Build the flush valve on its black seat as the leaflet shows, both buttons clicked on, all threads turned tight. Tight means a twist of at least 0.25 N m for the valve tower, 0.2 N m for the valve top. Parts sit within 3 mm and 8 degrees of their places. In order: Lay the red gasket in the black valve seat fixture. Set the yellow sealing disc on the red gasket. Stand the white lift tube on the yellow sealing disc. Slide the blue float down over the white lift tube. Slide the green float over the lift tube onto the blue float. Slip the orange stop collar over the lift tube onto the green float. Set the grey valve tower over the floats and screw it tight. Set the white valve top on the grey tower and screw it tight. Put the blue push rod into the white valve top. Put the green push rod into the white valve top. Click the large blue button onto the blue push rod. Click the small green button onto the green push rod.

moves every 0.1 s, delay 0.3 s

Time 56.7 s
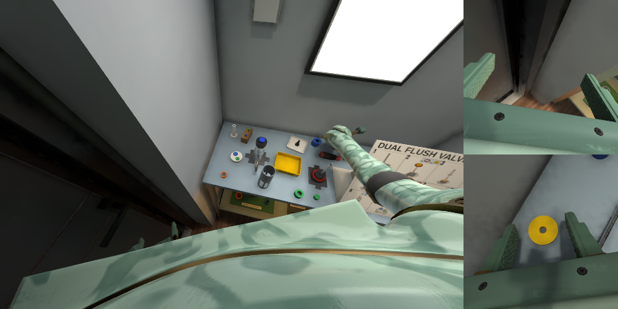C557 R641661365563571531544501410060e598592283 L430663270465562571590500544110e426593172

R503510502
R502506500499500500500
hold
hold
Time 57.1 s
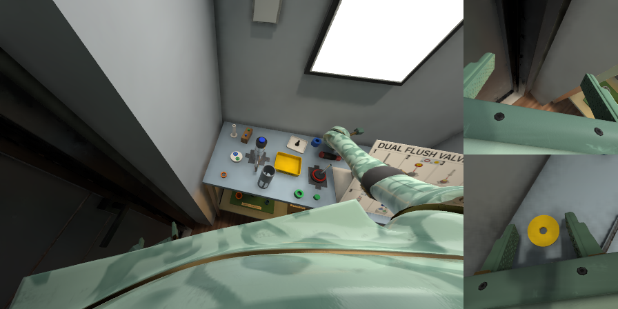C557 R642665366563571530543500410060e595591287 L430663270465562571590500544110e426593172

R500499500500500500477
hold
hold
hold
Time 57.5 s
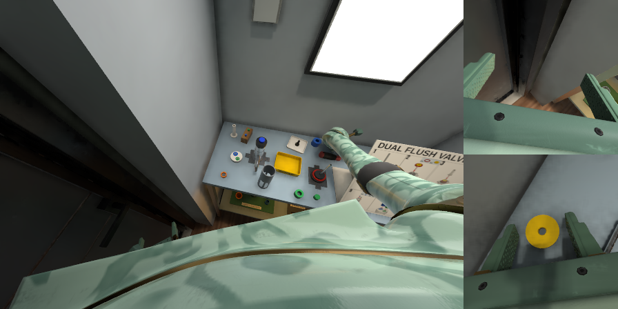C557 R643666366563571529543499410060e594591289 L430663270465562571590500544110e426593172

hold
R500500500500500500494
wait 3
R497486497500499500500
R491472494500497500500
R480463488501495500500
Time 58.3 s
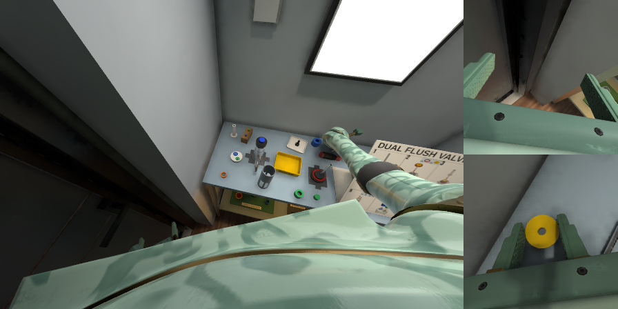C557 R643666367563571529543499410041e593591289 L430663270465562571590500544110e426593172

R469463481501493500500
R462465476500493500500
R459468475500493499500
R459471476500493499500
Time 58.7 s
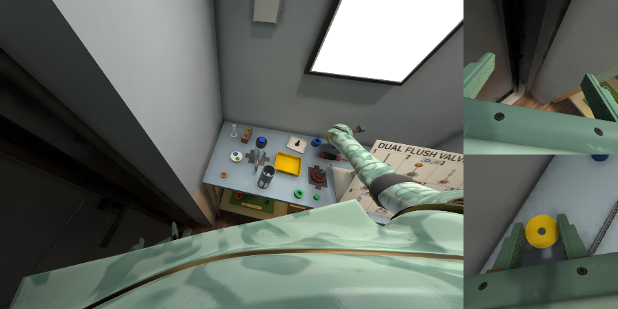C557 R637655363562571533548500412041e602593274 L430663270465562571590500544110e426593172

R462475477500493500500
R470480480500495500500
R478485484500496500500
R481488481500496500500
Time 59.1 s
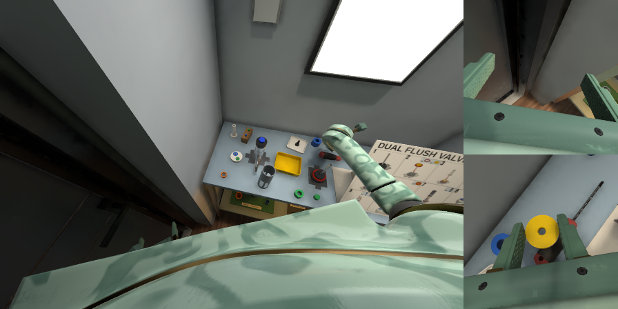C557 R620642353558571540557500418041e606595261 L430663270465562571590500544110e426593172

R479488475500496500500
R474487466500495500500
R470485460500494499500
R469485459500493499500
